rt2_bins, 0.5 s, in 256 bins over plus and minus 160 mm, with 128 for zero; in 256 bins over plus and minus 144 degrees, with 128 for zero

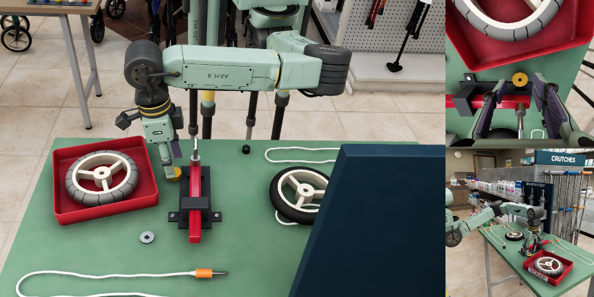R 556 -350 52, 4 15 -99, -97 22 0, 49. Camera 1174 -445 670, -69 24 -68, 28 96 6

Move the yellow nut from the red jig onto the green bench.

0 128 130 115 128 128 128 150
